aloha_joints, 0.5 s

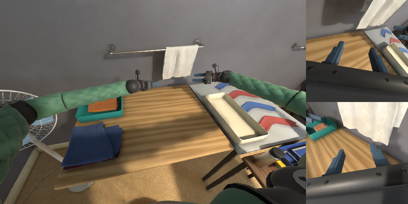R joints 48 73 -59 90 152 -36 -87, 844 -505 1011, 59 75 -29, 80 -60 8, 60. L joints 73 27 -90 101 -159 27 74, 847 -166 1010, 58 -74 -35, -69 -67 27, 60. Torso joints 729. Base. Camera 145 -22 1493, 71 -15 -69, -21 -98 0
[1.282, 0.480, -1.567, 1.765, -2.770, 0.471, 1.297, 0.55, 0.842, 1.268, -1.024, 1.570, 2.655, -0.636, -1.527, 0.55, 0.729, 0.000, 0.000, 0.000]

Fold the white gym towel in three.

[1.058, 0.352, -1.327, 1.609, -2.868, 0.383, 0.880, 0.55, 0.640, 1.137, -0.707, 1.377, 2.659, -0.782, -1.545, 0.55, 0.730, 0.000, 0.000, 0.000]
